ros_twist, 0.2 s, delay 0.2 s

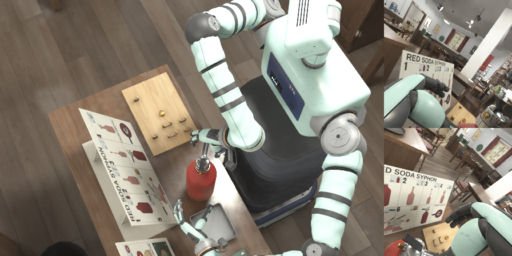R 375 57 361, 8 3 -100, 54 -84 2, 62, tips 13 2 104, 18 76 105, 4 77 105. L 462 168 258, -59 -79 -17, -80 60 0, 78, tips 12 6 104, 18 -85 105, 3 -84 106. Base. Camera 661 491 1677, -19 -35 -91, -90 44 2

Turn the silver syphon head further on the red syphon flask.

right_twist: {linear: {x: 0.005, y: 0.003, z: -0.031}, angular: {x: -0.05, y: 0.09, z: 0.41}}
right_gripper: {position: 0.062}
right_thumb: {thumb_x: 0.000, thumb_y: 0.000, thumb_z: 0.000}
right_index: {index_x: 0.000, index_y: 0.000, index_z: 0.000}
right_middle: {middle_x: 0.000, middle_y: 0.000, middle_z: 0.000}
left_twist: {linear: {x: 0.000, y: 0.000, z: 0.000}, angular: {x: 0.00, y: 0.00, z: 0.00}}
left_gripper: {position: 0.078}
left_thumb: {thumb_x: 0.000, thumb_y: 0.000, thumb_z: 0.000}
left_index: {index_x: 0.000, index_y: 0.000, index_z: 0.000}
left_middle: {middle_x: 0.000, middle_y: 0.000, middle_z: 0.000}
cmd_vel: {linear: {x: 0.000, y: 0.000}, angular: {z: 0.00}}
